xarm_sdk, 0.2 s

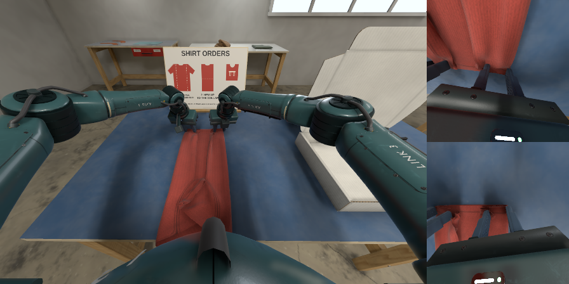R 654 -28 20, 36 13 -92, 20 -98 -6, 35. L 652 111 20, 35 -14 -93, 21 98 -6, 35. Base. Head 0 42. Camera 113 0 425, 74 0 -67, 0 -100 0
right.set_servo_cartesian([654.2, -27.8, 20.4, -176.4, -22.5, 10.4])
right.set_gripper_position(269)
left.set_servo_cartesian([651.7, 111.4, 19.8, -176.1, 21.8, 169.2])
left.set_gripper_position(268)
base.move(0.0, 0.0, 0.0)
head.move(0.0, 42.0)

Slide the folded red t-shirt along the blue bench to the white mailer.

right.set_servo_cartesian([654.3, -27.8, 17.4, -176.3, -22.0, 10.4])
right.set_gripper_position(222)
left.set_servo_cartesian([651.8, 111.3, 15.9, -176.1, 21.7, 169.2])
left.set_gripper_position(221)
base.move(0.0, 0.1, 0.0)
